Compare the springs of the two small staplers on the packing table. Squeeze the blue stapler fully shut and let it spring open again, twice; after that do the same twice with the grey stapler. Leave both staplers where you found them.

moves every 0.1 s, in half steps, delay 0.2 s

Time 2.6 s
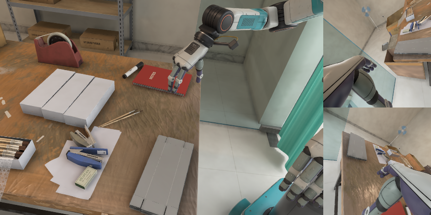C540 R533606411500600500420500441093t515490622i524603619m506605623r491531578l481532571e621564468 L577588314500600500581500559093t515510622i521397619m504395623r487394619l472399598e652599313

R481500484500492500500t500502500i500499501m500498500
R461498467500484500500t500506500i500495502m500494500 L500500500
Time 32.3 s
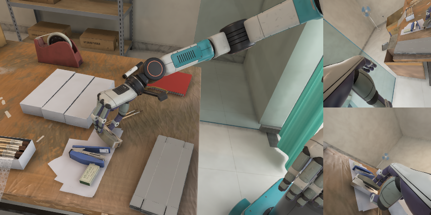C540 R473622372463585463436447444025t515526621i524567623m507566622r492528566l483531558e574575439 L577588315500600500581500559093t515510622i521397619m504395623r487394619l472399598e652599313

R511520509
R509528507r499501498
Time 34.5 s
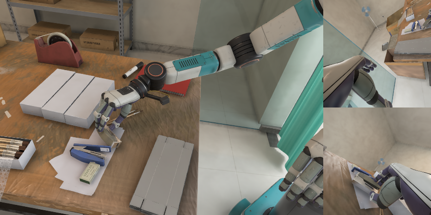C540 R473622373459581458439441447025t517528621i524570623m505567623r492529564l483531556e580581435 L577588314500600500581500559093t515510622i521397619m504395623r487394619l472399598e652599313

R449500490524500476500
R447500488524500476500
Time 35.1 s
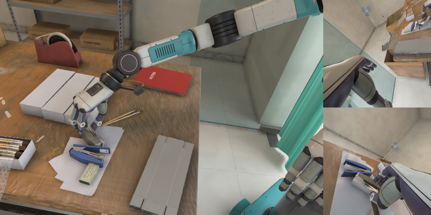C540 R459623370484597483428476435025t516528621i524569623m505567623r492529564l483531556e556564426 L577588314500600500581500559093t515510622i521397619m504395623r487394619l472399598e652599313

Rt500501500r500500499l499500500
Rt500501500i500501500m500500499r501500500l500500501
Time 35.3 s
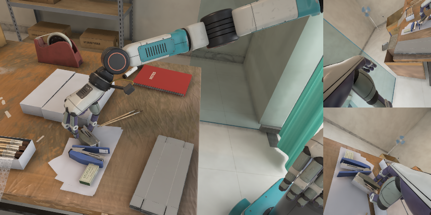C540 R457624370493599492426489433029t516526621i524571623m505569624r492529564l483531556e551561417 L577588314500600500581500559093t515510622i521397619m504395623r487394619l472399598e652599313

Rt500500499i500502500m500501499l500500501
Rt500496499i500505499m500505499r500500503l501500504
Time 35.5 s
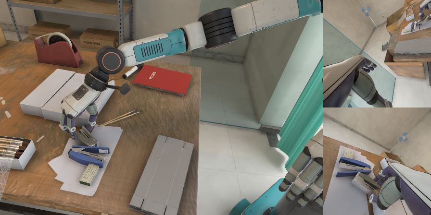C540 R456624369494600494426492433032t516524622i524572623m505570624r492528564l483531556e550560415 L577588314500600500581500559093t515510622i521397619m504395623r487394619l472399598e652599313

Rt499493499i499507499m501508498l500501505
Rt499489500i499510499m502511498r499501509l500500509
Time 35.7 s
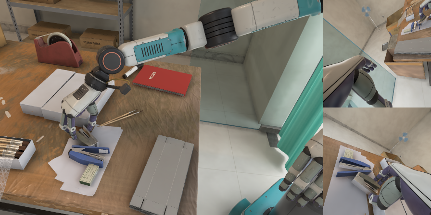C540 R456624369494600494426492433034t516523622i524574623m505572624r493528564l482531557e550560416 L577588314500600500581500559093t515510622i521397619m504395623r487394619l472399598e652599313

Rt499488500i499511499m502512498r499501506l500500505
Ri500505500l500500506
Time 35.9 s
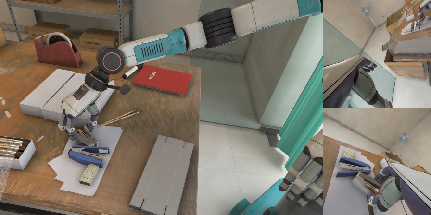C540 R456624369494600494426492433043t516519621i524578623m505577623r492528567l483531559e550560416 L577588314500600500581500559093t515510622i521397619m504395623r487394619l472399598e652599313

R500498500t500498501i501500501m500501501r500501503l500500505
Rt500502501r500501503
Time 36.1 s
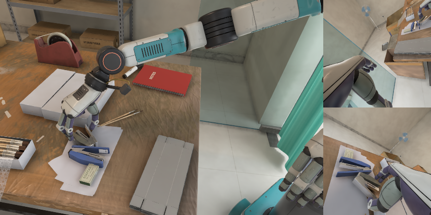C540 R456624369494600494426492433057t515512621i523584622m506584622r492529572l482531564e550560416 L577588314500600500581500559093t515510622i521397619m504395623r487394619l472399598e652599313

Rm500496501r500501503l500501503
Rt500502500i500499500r499501502l500501502
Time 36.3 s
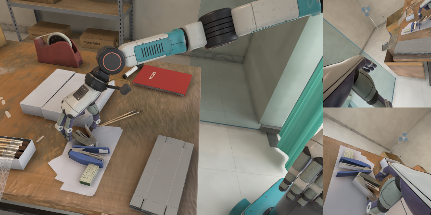C540 R456624369494600494426492433064t515508622i523586623m507588622r492530574l482531566e550560416 L577588314500600500581500559093t515510622i521397619m504395623r487394619l472399598e652599313

Rm500499500r499501502l500501502
R500498500l500501502
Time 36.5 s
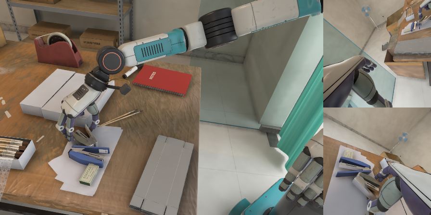C540 R456624369494600494426492433058t515511622i524584623m507584623r491531577l482531569e550560416 L577588314500600500581500559093t515510622i521397619m504395623r487394619l472399598e652599313

R500488500
R502474500
R502462500
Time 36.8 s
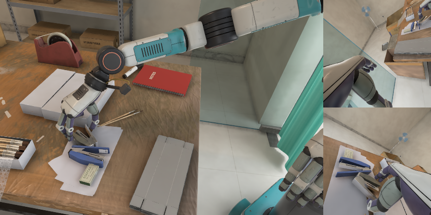C540 R456623369494600494426492433058t515511622i524584623m507584623r491531578l482532570e550560415 L577588314500600500581500559093t515510622i521397619m504395623r487394619l472399598e652599313

R502452502t500497500i500502500m500502500
R504430506t500494500i500506500m500506501
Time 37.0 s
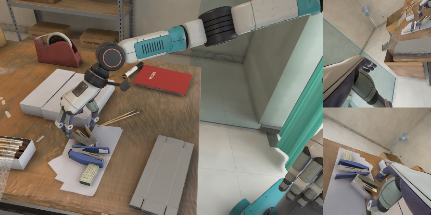C540 R456620369494600494426491433058t515511622i524584623m507584623r491531578l481532570e550559417 L577588314500600500581500559093t515510622i521397619m504395623r487394619l472399598e652599313

R513412511t500491500i500509499m500509500
R528410524t500489500i500510498m500511500
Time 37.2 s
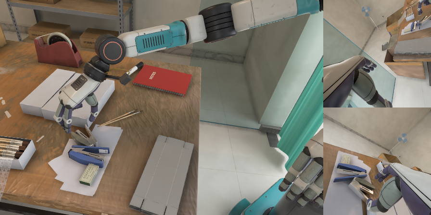C540 R456614369494600494426492433060t515510622i524585623m507585623r491531578l481532570e550558420 L577588314500600500581500559093t515510622i521397619m504395623r487394619l472399598e652599313

R539422535t500488500i500510498m500511500
R537446533t500488500i500510497m500511500e520464567
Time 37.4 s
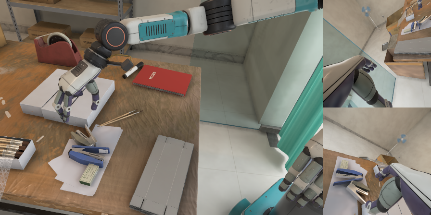C540 R458604371494600494426491433071t515505622i524591623m507591623r491531578l481532570e550555425 L577588314500600500581500559093t515510622i521397619m504395623r487394619l472399598e652599313

R530470524t500491500i500508498m500509500
R517488513
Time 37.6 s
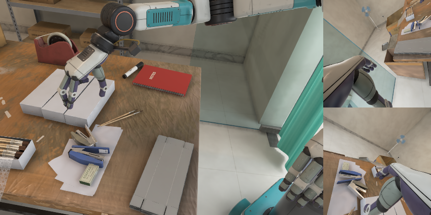C540 R462596375493600494426491433085t515497622i524597621m507598623r491531578l481532570e552551434 L577588315500600500581500559093t515510622i521397619m504395623r487394619l472399598e652599313

hold
hold
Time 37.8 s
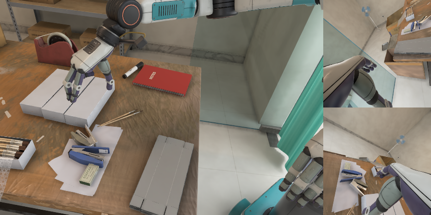C540 R465594377494600494426491433093t515491622i524602620m507604623r491531578l481532570e554547439 L577588314500600500581500559093t515510622i521397619m504395623r487394619l472399598e652599313

hold
hold
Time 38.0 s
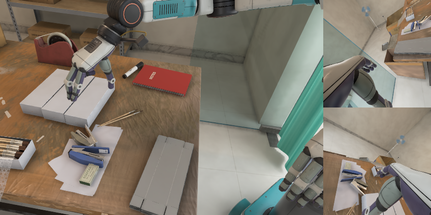C540 R465593378494600494426491433093t515490622i524603619m507605623r491531578l481532570e555547440 L577588314500600500581500559093t515510622i521397619m504395623r487394619l472399598e652599313

hold
hold
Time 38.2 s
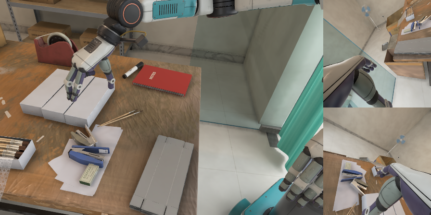C540 R465594378494600494426491433093t515490622i524603619m507605623r491531578l481532570e555547440 L577588314500600500581500559093t515510622i521397619m504395623r487394619l472399598e652599313

hold
hold
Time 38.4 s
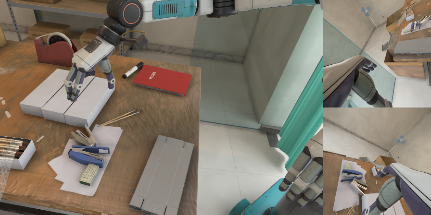C540 R465594378494600494426491433093t515490622i524603619m507605623r491531578l481532570e555547440 L577588314500600500581500559093t515510622i521397619m504395623r487394619l472399598e652599313

hold
hold
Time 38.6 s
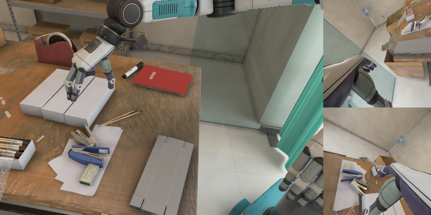C540 R465594378494600494426492433093t515490622i524603619m507605623r491531578l481532570e555547440 L577588314500600500581500559093t515510622i521397619m504395623r487394619l472399598e652599313

hold
hold
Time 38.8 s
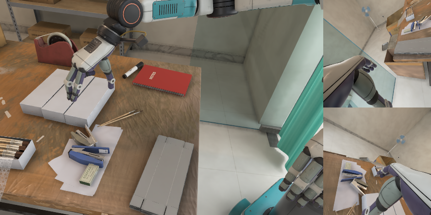C540 R465594378494600494426492433093t515490622i524603619m507605623r491531578l481532570e555547440 L577588314500600500581500559093t515510622i521397619m504395623r487394619l472399598e652599313

done
